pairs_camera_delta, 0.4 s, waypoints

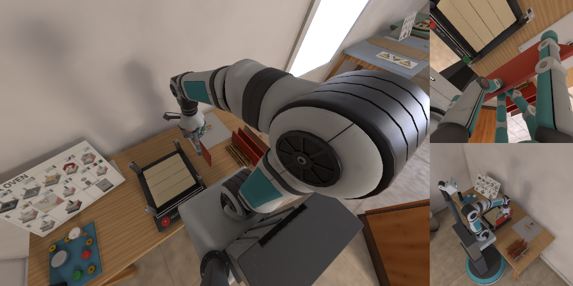R -88 -31 651, 3 58 81, 83 -46 30, 4, tips 0 -10 146, 100 -32 140, 6 9 146, -6 8 147, -89 -29 145. Base. Camera 845, 0 -56 -83

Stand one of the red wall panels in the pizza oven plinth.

position x=-61 y=+29 z=+13 rotation rx=-0.5 ry=-0.2 rz=+0.2 grip=+1 thumb thumb_x=+0 thumb_y=+21 thumb_z=-15 index index_x=+0 index_y=+0 index_z=+0 middle middle_x=-11 middle_y=-16 middle_z=-13 ring ring_x=+12 ring_y=-18 ring_z=-14 little little_x=+0 little_y=+0 little_z=+0 | base forward=+0 left=+0 turn_left=+0.0
